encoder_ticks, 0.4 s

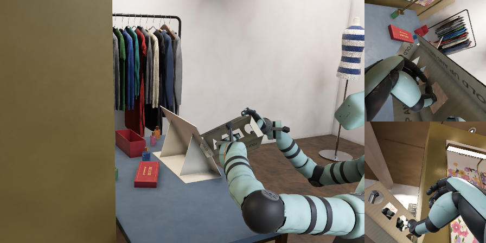R joints 63 32 -8 103 116 -40 7, 558 -29 349, 0 98 -18, 50 16 85, 43, tips 15 6 102, 14 78 99, 4 46 83. L joints 96 84 -65 116 119 -14 112, 560 83 330, 1 -99 17, -87 8 49, 4, tips 15 -27 90, 15 -49 91, 5 -37 56. Torso joints 140. Base. Camera 39 1166 707, 54 -80 -27, -82 -57 3
2762,2417,1958,3218,3365,1594,2123,43,15,6,102,14,78,99,4,46,83,3139,3000,1305,3366,3401,1889,3320,4,15,-27,90,15,-49,91,5,-37,56,140,0,0,2048

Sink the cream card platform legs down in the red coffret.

2762,2417,1958,3218,3365,1594,2123,81,13,-31,89,17,110,90,3,109,92,3139,3000,1305,3366,3401,1889,3320,0,15,-29,89,15,-46,89,5,-37,56,140,0,0,2048
